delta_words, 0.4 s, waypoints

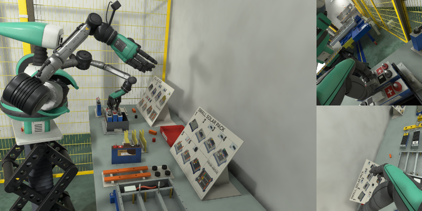R -39 132 970, 63 36 69, 56 41 -72, 96, tips 15 -12 123, 21 106 124, 4 106 125, -13 107 122, -28 104 102. L -253 564 1530, -6 100 -4, 96 7 28, 7, tips 14 -35 124, 23 -57 125, 6 -57 125, -10 -43 56, -22 -42 51. Base. Camera 700, 2 33 95, 100 -7 0

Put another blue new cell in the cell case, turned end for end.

R left 1 up 1 near 1 tipaway 0 L down 10 tipaway 0 close 7t502478491i499511495m499510495r500500500l500500500
